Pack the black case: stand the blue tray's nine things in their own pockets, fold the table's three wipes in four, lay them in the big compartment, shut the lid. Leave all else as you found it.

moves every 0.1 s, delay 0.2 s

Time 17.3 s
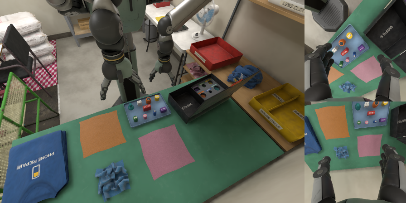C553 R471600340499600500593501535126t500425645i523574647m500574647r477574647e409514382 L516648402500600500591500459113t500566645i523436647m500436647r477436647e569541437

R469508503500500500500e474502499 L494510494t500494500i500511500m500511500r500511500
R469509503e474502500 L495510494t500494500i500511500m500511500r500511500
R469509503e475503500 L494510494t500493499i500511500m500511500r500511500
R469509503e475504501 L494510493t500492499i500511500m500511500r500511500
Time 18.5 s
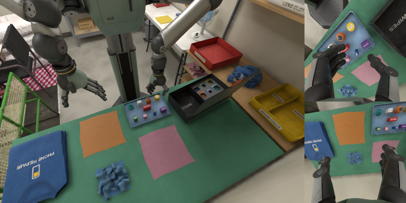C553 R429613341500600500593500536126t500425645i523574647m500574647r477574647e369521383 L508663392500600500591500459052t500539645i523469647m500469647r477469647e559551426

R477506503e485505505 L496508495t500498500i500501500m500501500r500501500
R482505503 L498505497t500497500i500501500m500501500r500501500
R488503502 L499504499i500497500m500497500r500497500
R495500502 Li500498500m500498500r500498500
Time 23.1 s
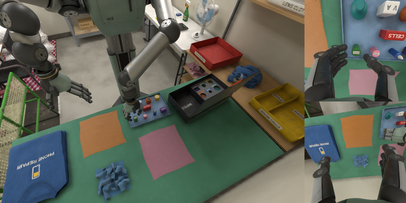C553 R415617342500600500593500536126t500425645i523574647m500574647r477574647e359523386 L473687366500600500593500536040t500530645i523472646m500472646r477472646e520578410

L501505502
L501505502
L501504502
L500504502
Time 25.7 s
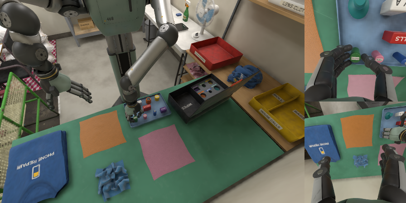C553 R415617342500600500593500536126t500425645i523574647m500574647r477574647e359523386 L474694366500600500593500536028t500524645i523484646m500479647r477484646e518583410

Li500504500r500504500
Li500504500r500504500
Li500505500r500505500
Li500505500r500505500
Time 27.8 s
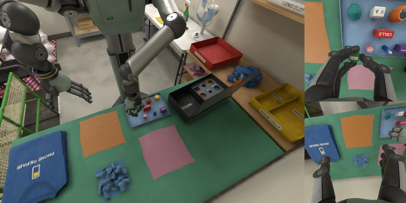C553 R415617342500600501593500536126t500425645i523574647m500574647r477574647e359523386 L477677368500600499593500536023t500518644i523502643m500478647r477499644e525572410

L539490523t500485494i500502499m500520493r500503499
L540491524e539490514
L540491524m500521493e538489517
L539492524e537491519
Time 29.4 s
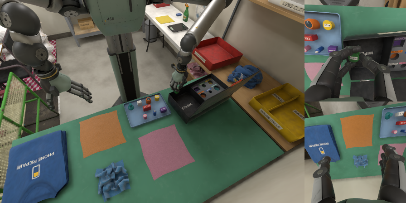C553 R416617342500600500593500536126t500425645i523574647m500574647r477574647e359523386 L547667408500600500593500536022t500517644i523504642m500477648r477500645e586558458

L541500520
L541500520m500522491r500501500e512506536
L541498520e510508536
L541499521
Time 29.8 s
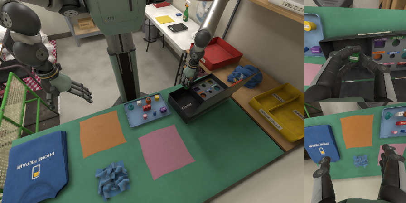C553 R416617342500600501593500536126t500425645i523574647m500574647r477574647e359523386 L562667416500600500593500536022t500517644i523504642m500477648r477500645e591558471

L541499520
L541499520r500499500
L540499520
L539500519
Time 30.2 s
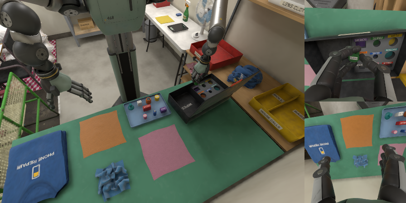C553 R416617342500600500593500536126t500425645i523574647m500574647r477574647e359523386 L581666425500600500593500536022t500517644i523504642m500477647r477500645e594561487

L532507516
L522517511
L513520507
L507517503
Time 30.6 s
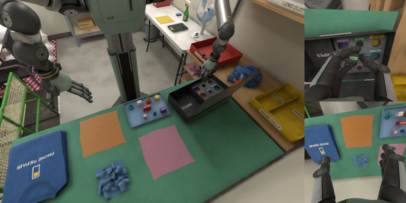C553 R416617342500600500593500536126t500425645i523574647m500574647r477574647e359523385 L596669433500600500593500536022t500517644i523504642m500477647r477500645e594562498

L502510501
hold
L499499501500500500500
hold
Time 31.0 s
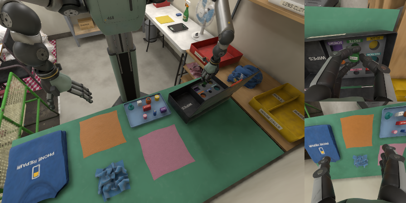C553 R416617342500600500593500536126t500425645i523574647m500574647r477574647e359523385 L599676434500600500593500536022t500517644i523504642m500477647r477500645e594565497

L499499501
L499500501t500486495m500523491
L499502501499500501500
L500504502499500503500
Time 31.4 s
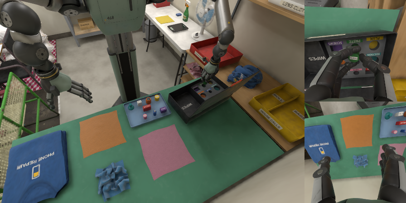C553 R416617342500600500593500536126t500425645i523574647m500574647r477574647e359523385 L599676434500600500593500536022t500517644i523504642m500477647r477500645e594565496

L501506503499500504500
L501507502499500504500
L501508502499500504500
L501506502499500503500r500498501
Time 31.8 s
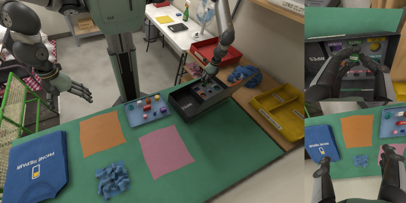C553 R416617342500600500593500536126t500425645i523574647m500574647r477574647e359523385 L600679435495600499593505536022t500518644i523504642m500477647r477500645e594565497

L500504502499500503500
L500502501
hold
hold
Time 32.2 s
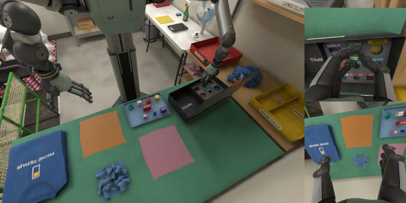C553 R416617342500600500593500536126t500425645i523574647m500574647r477574647e359523385 L600681435490600498593510536022t500517644i523504642m500477647r477499645e594566496

hold
hold
L498498501
L497498500
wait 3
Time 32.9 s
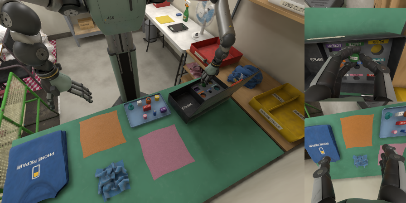C553 R416617342500600500593500536126t500425645i523574647m500574647r477574647e359523385 L600681435490600497593510536022t500517644i523504642m500477647r477499645e594567497

L499500501
L500501501
L500503501
L499503501
L499503501
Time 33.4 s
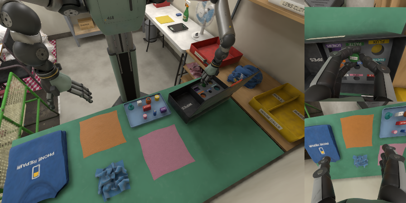C553 R416617342500600500593500536126t500425645i523574647m500574647r477574647e359523385 L600682435490600497593510536022t500517644i523504642m500477647r477499645e594567496

L500503501
L500503501m500524490r500497502
L499502500
L499503500501500500500
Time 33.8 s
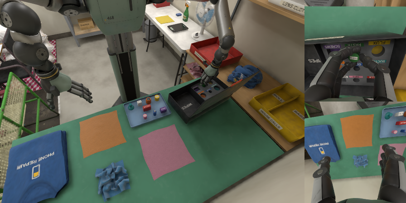C553 R416617342500600500593500536126t500425645i523574647m500574647r477574647e359523385 L600684435490600497593510536022t500517644i523504642m500477647r477499645e594568495

L499503501
L499502501
hold
hold
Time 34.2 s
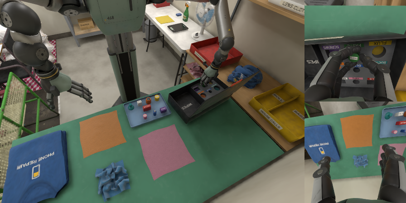C553 R416617342500600500593500536126t500425645i523574647m500574647r477574647e359523385 L600686435490600498593510536022t500518644i523504642m500478647r477499646e594568494

Lt500487495m500518494r500498501
Lt500494498m500511496r500499500
Lt500501500m500501500r500499500
Li500499500m500499500
Lt500501500
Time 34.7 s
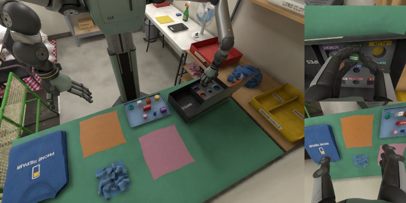C553 R416617342500600500593500536126t500425645i523574647m500574647r477574647e359523385 L600686435490600498593510536023t500518644i523504642m500477648r477499646e594568494

Li500498500r500498500
Lt500502499i500497500m500500499r500497500
Lt500506500i500493501m500496499r500492500
Lt500511500i500484503m500492499r500485501
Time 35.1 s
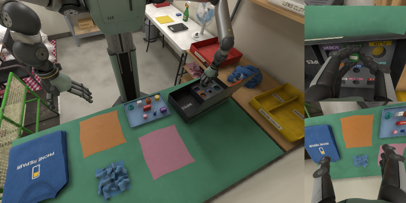C553 R416617342500600500593500536126t500425645i523574647m500574647r477574647e359523385 L600686435490600498593510536027t500519644i523504642m500475648r477499646e594568494

Lt500512501i500477504m500491499r500481501
Lt500508501i500482503m500495500r500483501
Lt500503501i500484502m500499500r500487501
Lm500502500r500493500
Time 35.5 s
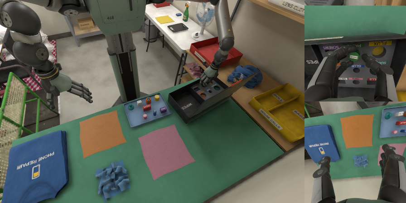C553 R416617342500600500593500536126t500425645i523574647m500574647r477574647e359523385 L600686435490600498593510536041t500527644i523490645m500469647r477486646e594568494

Lt500498500m500503500
Lt500497500i500497500m500504500
Lm500504500
Lm500504500
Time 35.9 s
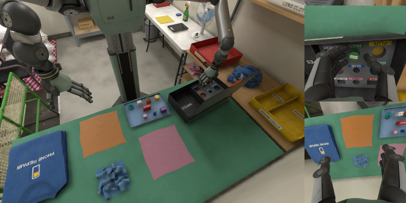C553 R416617342500600500593500536126t500425645i523574647m500574647r477574647e359523385 L600686435490600498593510536045t500530645i523475646m500468647r477474647e594568494

Lm500501500
L499492501
L499481501m500502500
L497471500
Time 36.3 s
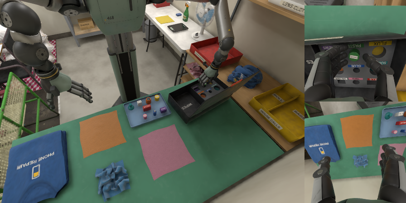C553 R416617342500600500593500536126t500425645i523574647m500574647r477574647e359523385 L600686435490600498593510536038t500528645i523474646m500472647r477474646e594568494

L494464498
L486469492
L474480486500500499500
L465491481500500498500
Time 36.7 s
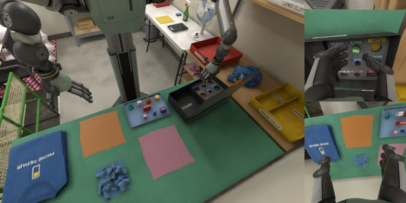C553 R416617342500600500593500536126t500425645i523574647m500574647r477574647e359523385 L599675435490600498593510536037t500528645i523474646m500474647r477474646e594565499

L460497479
L457499477499500499500
L458500478499500499500e498498469
L458499478499500499500
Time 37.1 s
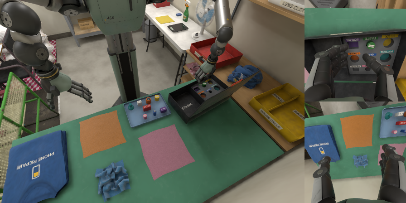C553 R416617342500600500593500536126t500425645i523574647m500574647r477574647e360523385 L586669426492600498593508536036t500528645i523474646m500474647r477474646e594564493

L457499478499500498500
L457500478
L458500478499500499500
L458500477499500499500e486501458
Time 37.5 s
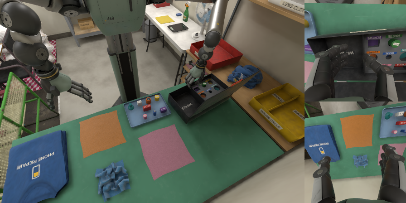C553 R416617342500600500593500536126t500425645i523574647m500574647r477574647e359523386 L565670414495600497593506536036t500528645i523474646m500474647r477474646e592564475

L458500478499500499500e483501457
L458500478499500498500e481502459
L458500478e478504459
L458499478499500499500e476504461
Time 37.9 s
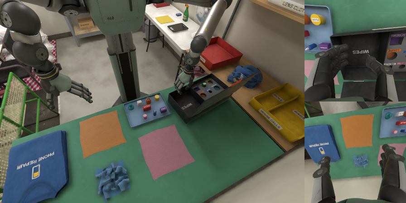C553 R416617342500600500593500536126t500425645i523574647m500574647r477574647e359523386 L547670403497600496593504536036t500528645i523474646m500474647r477474646e586565457

L458499478499500499500e472503460
L458500478499500499500
L458500477498500498500
L458500478
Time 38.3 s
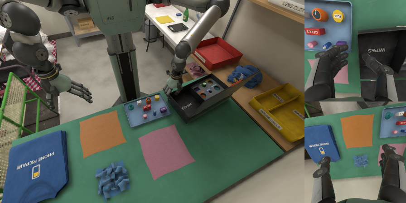C553 R416617342500600500593500536126t500425645i523574647m500574647r477574647e359523386 L529670392499600495593502536036t500528645i523474646m500474647r477474646e575566440

L458499478499500499500
L459502479499500499500e461505470
L460508481499500499500e460507473
L462515485499500499500e462511478
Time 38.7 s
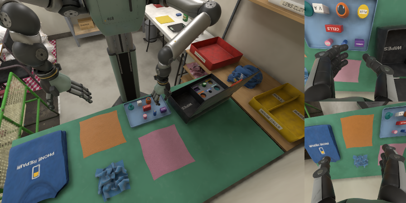C553 R415617342500600500593500536126t500425645i523574647m500574647r477574647e359523386 L514670382501600494593501536036t500528645i523474646m500474647r477474646e564568429

L463520487
L467523489
L473524491
L483522496
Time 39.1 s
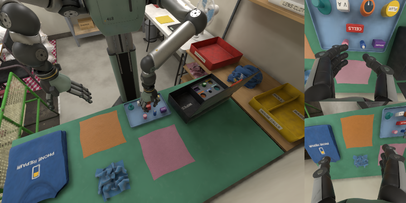C553 R415617342500600500593500536126t500425645i523574647m500574647r477574647e359523386 L496677374503600494593499536036t500528645i523474646m500474647r477474646e547573418

L493518499
L499511501
L501504502
L501500501
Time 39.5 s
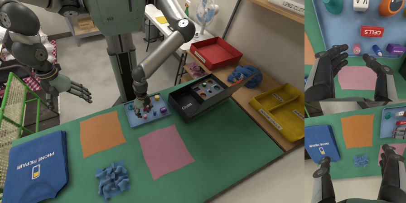C553 R415617342500600500593500536126t500425645i523574647m500574647r477574647e359523386 L488687371503600494593499536036t500528645i523474646m500474647r477474646e537581415

hold
hold
hold
hold
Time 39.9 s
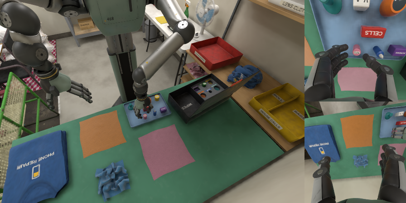C553 R415617342500600500593500536126t500425645i523574647m500574647r477574647e359523386 L488688371503600493593500536036t500528645i523474646m500474647r477474646e537581415

L502499502
hold
hold
L501499501
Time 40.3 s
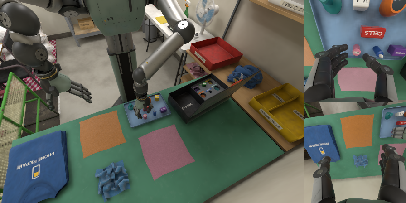C553 R415617342500600500593500536126t500425645i523574647m500574647r477574647e359523386 L488688371503600493593500536036t500528645i523474646m500474647r477474646e537581415

L501500501
L502503502
L502505502
L502505502
L502504502
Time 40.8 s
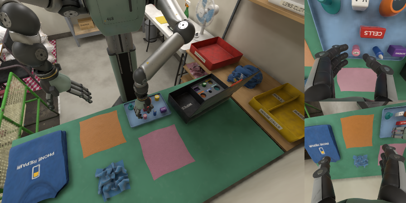C553 R415617342500600500593500536126t500425645i523574647m500574647r477574647e359523386 L489689371503600493593500536036t500528645i523474646m500474647r477474646e538581415

L502504502
L502505502
L501505502
L501505502
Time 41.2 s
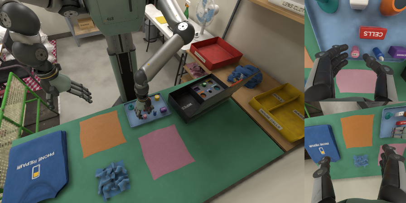C553 R415617342500600500593500536126t500425645i523574647m500574647r477574647e359523386 L489691371503600493593500536036t500528645i523474646m500474647r477474646e538583415

L501505501
L500504501
L500503501
L500502502
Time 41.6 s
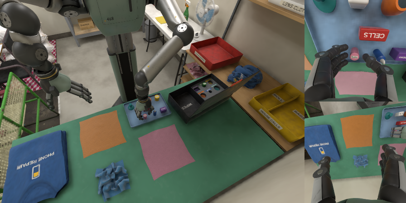C553 R415617342500600500593500536126t500425645i523574647m500574647r477574647e359523386 L490694371503600493593500536036t500528645i523474646m500474647r477474646e537584415

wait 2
L501499501
Lt500498500i500501500m500502500r500501500
Lt500494500i500505500m500505500r500505500
Lm500505500
Lt500494500i500505500m500505500r500505500
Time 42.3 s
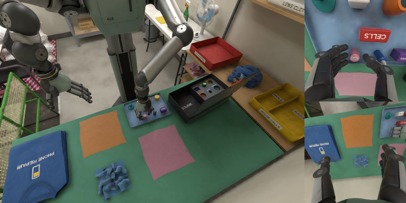C553 R415617342500600500593500536126t500425645i523574647m500574647r477574647e359523386 L490695371503600493593500536036t500528645i523474646m500474647r477474646e537585416

Lt500494500i500505500m500505500r500505500
Lt500496500i500505500m500504500r500505500
Lt500495498i500502499m500503499r500502499
Lt500492497i500503499m500505498r500503499
